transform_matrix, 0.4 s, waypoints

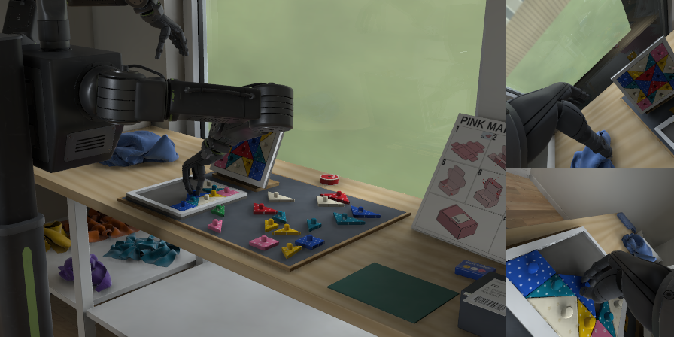R 416 -9 39, 0 1 -100, -20 98 1, 6, tips 13 30 105, 20 48 106, 6 49 106, -9 35 48, -18 35 44. L 529 209 364, 0 0 -100, -100 0 0, 81, tips 13 10 103, 18 -89 104, 3 -90 105, -11 -90 102, -24 -88 86. Base. Camera -681 -1322 624, 68 68 -29, 71 -71 0
right matrix: -0.980 -0.197 -0.003 0.416 -0.197 0.980 0.007 -0.009 0.001 0.008 -1.000 0.039; gripper: 0.006; thumb: 0.013 0.030 0.105; index: 0.020 0.048 0.106; middle: 0.006 0.049 0.106; ring: -0.009 0.035 0.048; little: -0.018 0.035 0.044
left matrix: 0.000 -1.000 -0.002 0.529 -1.000 0.000 -0.001 0.209 0.001 0.002 -1.000 0.364; gripper: 0.081; thumb: 0.013 0.010 0.103; index: 0.018 -0.089 0.104; middle: 0.003 -0.090 0.105; ring: -0.011 -0.090 0.102; little: -0.024 -0.088 0.086
base: 0.000 0.000 0.000

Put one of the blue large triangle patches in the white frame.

right matrix: -0.980 -0.197 -0.003 0.416 -0.197 0.980 0.007 -0.009 0.001 0.007 -1.000 0.039; gripper: 0.013; thumb: 0.013 0.026 0.105; index: 0.020 0.052 0.106; middle: 0.006 0.053 0.106; little: -0.018 0.034 0.044
left matrix: 0.000 -1.000 -0.001 0.529 -1.000 0.000 0.000 0.209 0.000 0.001 -1.000 0.364
